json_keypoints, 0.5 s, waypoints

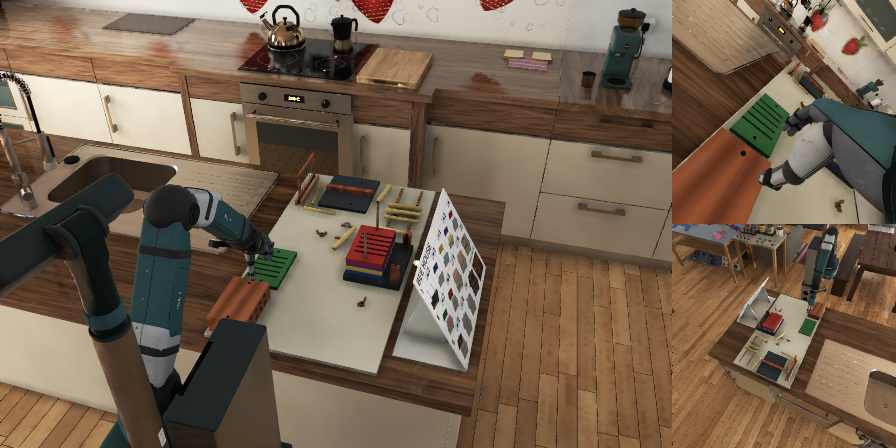R 75 -570 125, 3 -2 -100, -5 -100 2, 72, tips 16 3 124, 21 90 126, 4 90 125. Base. Camera -492 633 1227, 22 -78 -59, -97 -26 -2
{"arm": {"points": [71.0, -568.0, 244.8, 77.1, -524.5, 124.0, 72.4, -616.1, 125.7], "thumb": [15.7, 3.2, 123.8], "index": [20.8, 89.7, 125.5], "middle": [4.2, 90.1, 125.1]}, "base": [0.0, 0.0, 0.000]}

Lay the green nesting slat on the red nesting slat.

{"arm": {"points": [68.5, -567.9, 245.0, 75.0, -524.6, 124.3, 70.2, -616.0, 125.9], "thumb": [15.6, 3.4, 123.9], "index": [20.6, 89.7, 125.3], "middle": [4.3, 89.9, 125.3]}, "base": [16.9, 0.1, 0.007]}
